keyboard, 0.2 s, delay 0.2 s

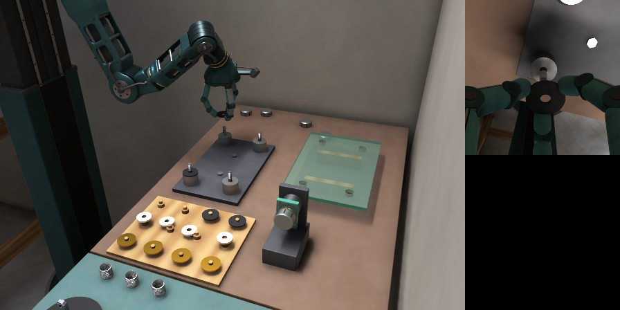R -41 504 1105, 0 100 1, -58 1 -81, 31, tips 0 -22 152, 22 13 152, -21 12 152. Base. Camera 619, -2 51 86, 100 3 0

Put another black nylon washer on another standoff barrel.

> f18 w1 x15
